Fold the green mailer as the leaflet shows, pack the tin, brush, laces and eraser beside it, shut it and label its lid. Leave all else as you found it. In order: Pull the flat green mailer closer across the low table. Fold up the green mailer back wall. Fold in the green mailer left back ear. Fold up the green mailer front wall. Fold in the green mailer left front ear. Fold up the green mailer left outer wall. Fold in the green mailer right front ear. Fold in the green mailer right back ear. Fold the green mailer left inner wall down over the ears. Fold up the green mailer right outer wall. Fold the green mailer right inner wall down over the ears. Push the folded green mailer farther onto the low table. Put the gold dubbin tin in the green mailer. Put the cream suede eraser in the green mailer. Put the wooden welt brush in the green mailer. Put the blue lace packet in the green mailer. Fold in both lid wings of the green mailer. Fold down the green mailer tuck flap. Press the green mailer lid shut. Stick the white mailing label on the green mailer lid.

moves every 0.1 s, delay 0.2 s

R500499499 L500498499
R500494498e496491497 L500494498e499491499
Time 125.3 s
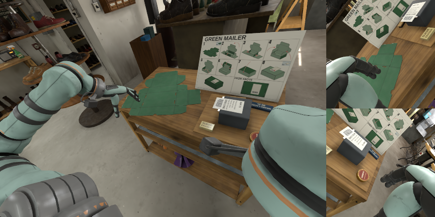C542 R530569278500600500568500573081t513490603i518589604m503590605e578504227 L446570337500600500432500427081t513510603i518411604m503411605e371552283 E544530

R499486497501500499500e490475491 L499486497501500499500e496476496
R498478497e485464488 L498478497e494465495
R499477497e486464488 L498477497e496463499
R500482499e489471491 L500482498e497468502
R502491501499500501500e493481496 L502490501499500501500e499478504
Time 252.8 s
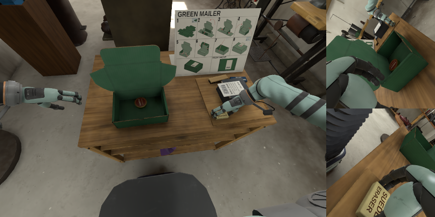C561 R569629314500600500401500487060t513504604i518577605m504577605e624566258 L418596306514596523407520470051t512493604i518429605m504429605e368578225 E492546

Rt499500500i501500500m499500500
Rt500504500i500498500m500499500
Rt500509500i500496500m500498499
Rt501513499i499493500m500496499
Rt501512500
Rt501512499i500492500m500495500
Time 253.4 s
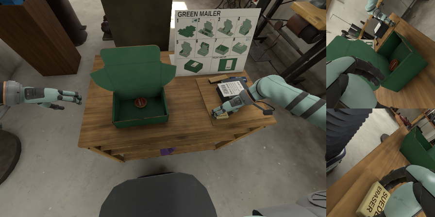C561 R569629314500600500401500487056t513506604i518575605m504575605e624566258 L418596306514596523407520470051t512493604i518429605m504429605e368578225 E492546

hold
hold
R500488499
R500476499
R497465499
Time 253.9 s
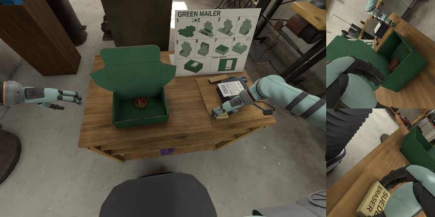C561 R569629314500600500401500487056t513507604i518575605m503575605e624565258 L418596305514596523407520470051t512493604i518429605m504429605e368578225 E492546

R491460499
R476464500
R462472500
R454479501
R451484501
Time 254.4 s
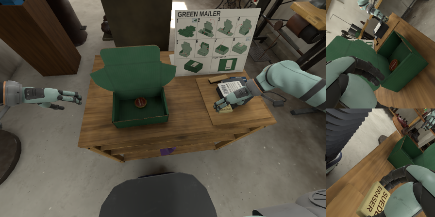C561 R562611314500600500401500487056t513507604i518575605m503575605e624557262 L418596306514596523407520470051t512493604i518429605m504429605e368578225 E492546

R449489500
R448492500500499501500
R447495500
R448498501
R448499501
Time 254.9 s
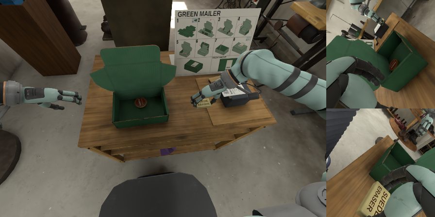C561 R534605315500600499401500486056t513507604i518575605m503575605e612565278 L418596305514596523407520470051t512493604i518429605m504429605e368578225 E492546

R448499501501499500500
R448499500
R448501500
R448503500500500501500
R448505500500499501500
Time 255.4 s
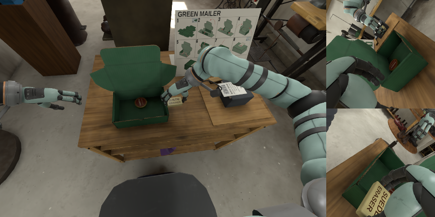C561 R503605316501600500401501485056t513507604i518575605m503575605e592571295 L418596305514596523407520470051t512493604i518429605m504429605e369578225 E492546

R450509501
R454513501
R467523500t499512500
R482532499
R494537499
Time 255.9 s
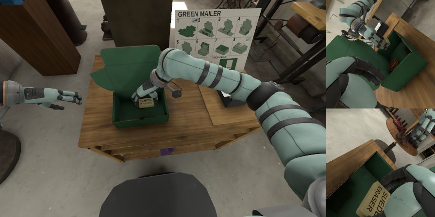C561 R479610317501600499401501484056t513507604i518575605m503575605e569576301 L419596305514596523407520470051t512493604i518429605m504429605e369578224 E492546

R500536499
R502528499e496520489
R501519499
R501510499
Rt502512499i499493500
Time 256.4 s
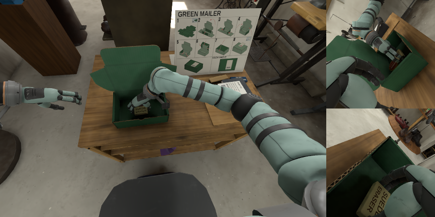C561 R476628317500600499401500484056t512507605i518574605m503575605e566587296 L418596305514596523407520470051t512493604i518429605m504429605e369578224 E492546

hold
hold
hold
hold
R502498500
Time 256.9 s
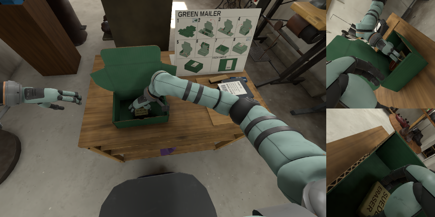C561 R476630317500600500401500484056t513507605i517575605m503575605e566587296 L418596305514596523407520470051t512493604i518429605m504429605e369578225 E492546

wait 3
Rt500506500i500496500m500498500
Rt499500500i500499500m500499500
Rt500499500i500501500m500501500
Rt500499500i500502500m500502500
Rt500499500i500503500m500503500
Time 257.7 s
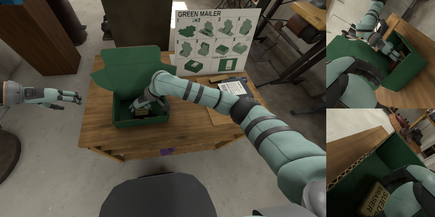C561 R476630317500600500401500484058t513505604i517575605m503575605e566587296 L418596305514596523407520470051t512493604i518429605m504429605e369578225 E492546

Rt500498500i500503500m500503500
Rt500495500i500503500m500503500
Rt500495500
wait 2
R501496499
R501491499
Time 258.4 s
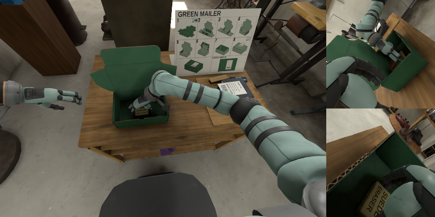C561 R476630317500600500401500484068t513499605i517580605m503580605e566587296 L418596305514596523407520470051t512493604i518429605m504429605e369578225 E492546

R501484499
R501477499
R501468499
R503458500
R512456502500504500500i500499500m500499500
